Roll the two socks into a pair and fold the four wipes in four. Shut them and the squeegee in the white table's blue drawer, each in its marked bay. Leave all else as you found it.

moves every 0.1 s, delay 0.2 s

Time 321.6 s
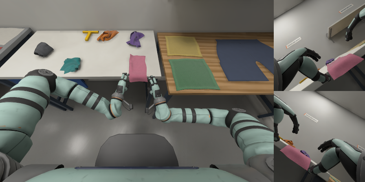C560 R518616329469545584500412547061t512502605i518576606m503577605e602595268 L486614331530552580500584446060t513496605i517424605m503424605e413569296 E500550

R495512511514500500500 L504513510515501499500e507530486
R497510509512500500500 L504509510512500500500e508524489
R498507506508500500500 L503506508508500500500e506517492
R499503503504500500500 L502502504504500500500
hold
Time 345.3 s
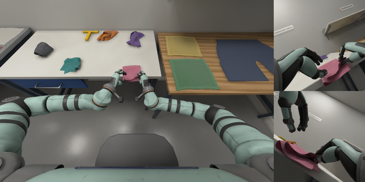C560 R504615345467547582500413550000t511533606i518543606m503543606e587600274 L482607334546566559500567425024t513479604i518443605m503442605e390580275 E500550

Ri500502500m500501500
Rt500499500
Rt500498501i500502501m500501501
R500498500m500502500
R500497500t500496500i500503500m500504500
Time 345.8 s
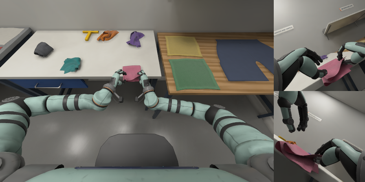C560 R504615345467547582500413550004t513532604i518548605m503548605e587600274 L482607334546566559500567425024t513479604i518443605m503442605e390580275 E500550

Rt500497500
R500497500t500495500i500504500m500504500
R500497500
Rt500497500i500503500m500503500
R501497499
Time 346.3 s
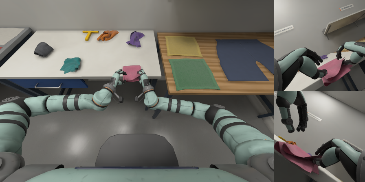C560 R504615345467547582500413550013t513526605i518552605m503552605e587600274 L482607334546566559500567425024t513479604i518443605m503442605e390580275 E500550

hold
hold
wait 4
R503498500497499500500t500499500i500501500 L499498498500499501500
R505498499495499501500m500501500 L499497497500499502500
R508496498493499501500i500501500e510492502 L498496496501498502500
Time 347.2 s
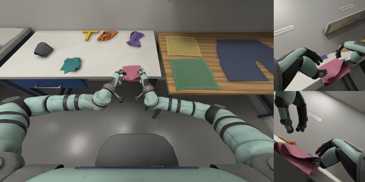C560 R504614345467547582500413550018t513524605i518554605m503555605e587599274 L482607334546566559500567425024t513479604i518443605m503442605e390580275 E500550

R510495497491499501500t500498500i500502500m500502500e513489503 L498496494501497503500
R511495497490499501500 L497496493500497503500
R511495497491499501500t500498500 L496496494500497503500
R510494496492499500500 L495495494500497504500
R510493495493500500500t500499500i500501500m500501500 L495495493500496505500
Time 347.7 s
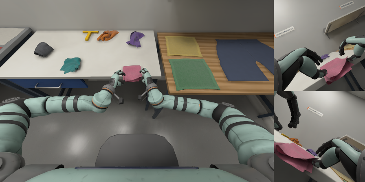C560 R508614344464558573501422562021t512523605i518556605m503556605e594595275 L480606332540568561500567426024t513479604i518443605m503442605e390580275 E500550

R510493494494501499500 L494495493500496505500
R510493493494501499500t500499500i500501500m500501500 L493495493500496505500
R510492492494501499500 L492494492500495505500e500500500
R510491492495501499500i500501500m500501500 L492494492500495505500
R508492493496501499500 L494495494500496504500
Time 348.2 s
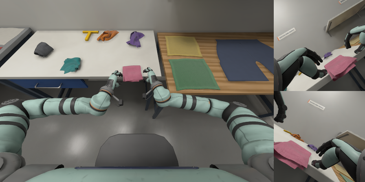C560 R513611341464567565500431572024t512521604i518558605m503558605e600591274 L476605329530571563499567426024t513479604i518443605m503442605e389581273 E500550

R505494495 L495496496500497503500
R502497497499500500500 L498497497
hold
R500498499
hold
